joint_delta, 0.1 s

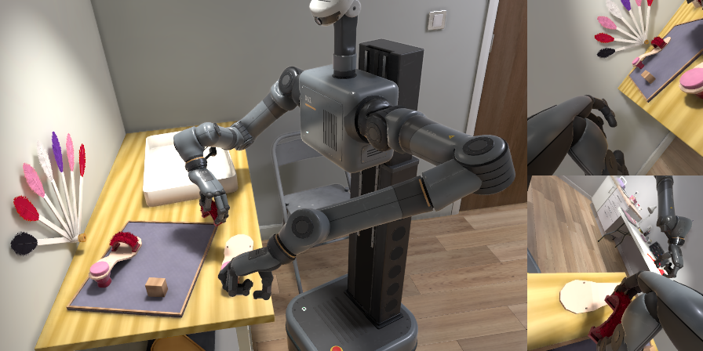R joints 31 35 -29 118 75 -85 -51, 487 -34 118, 20 8 -98, -29 96 2, 64, tips 17 7 123, 27 87 124, 6 87 124, -14 43 57. L joints -1 99 -21 126 46 -22 32, 544 335 141, 28 8 -96, -85 49 -21, 22, tips 17 -20 108, 26 -73 109, 6 -44 74, -13 -40 66. Torso joints 632. Base. Camera 746 965 815, -35 -80 -50, -90 44 -8

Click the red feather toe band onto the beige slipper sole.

R520489482479541478430485t501510500i500496500m500495500r500500500 L500500500500500500500501t500501500i500500500m500500500r500500499 B500500500
